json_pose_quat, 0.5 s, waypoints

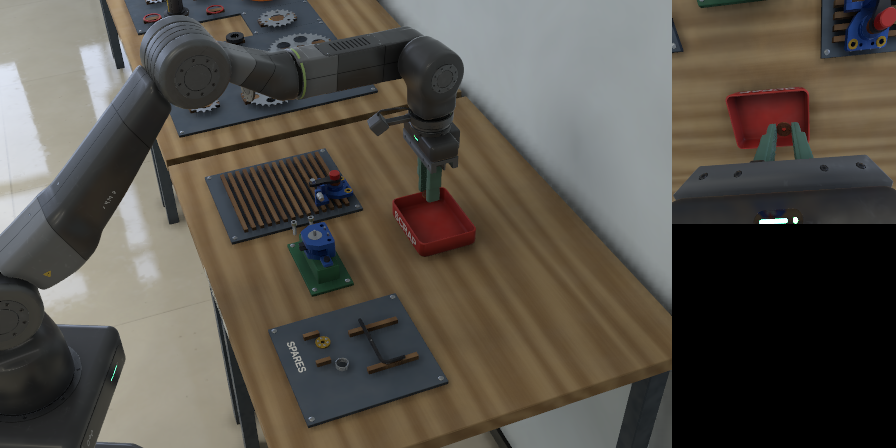R 677 311 60, 0 -1 -100, -41 91 -1, 21. Base. Camera 662 -853 941, -9 77 -63, 100 8 -5
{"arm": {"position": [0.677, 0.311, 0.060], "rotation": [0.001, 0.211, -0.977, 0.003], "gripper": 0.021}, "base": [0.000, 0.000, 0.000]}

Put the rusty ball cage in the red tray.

{"arm": {"position": [0.676, 0.310, 0.020], "rotation": [-0.002, 0.211, -0.977, 0.006], "gripper": 0.000}}
